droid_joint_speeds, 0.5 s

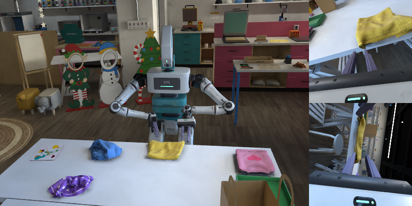R joints 57 32 -124 125 -52 -90 19, 416 -35 797, 93 36 -6, 7 0 100, 36. L joints 46 49 -89 137 -12 -89 84, 449 168 769, 85 2 -53, -4 -99 -10, 30. Torso joints 254. Base. Camera 2219 349 1725, -91 -20 -35, -20 98 -4

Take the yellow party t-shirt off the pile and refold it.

[0.00, 0.00, 0.00, 0.00, 0.00, 0.00, 0.00, 0.72, 0.01, -0.01, 0.17, -0.08, 0.23, 0.07, 0.12, 0.77, 0.000, 0.000, 0.000, 0.000]
